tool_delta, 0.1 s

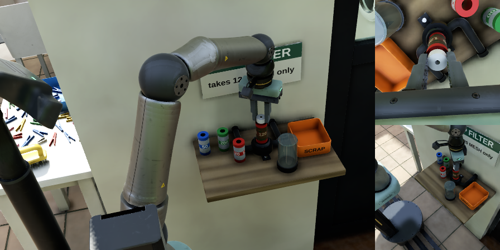R 108 826 1013, 0 100 0, -91 0 42, 25. Camera 952, -8 63 77, 99 13 0

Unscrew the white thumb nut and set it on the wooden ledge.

R500500499500500446475
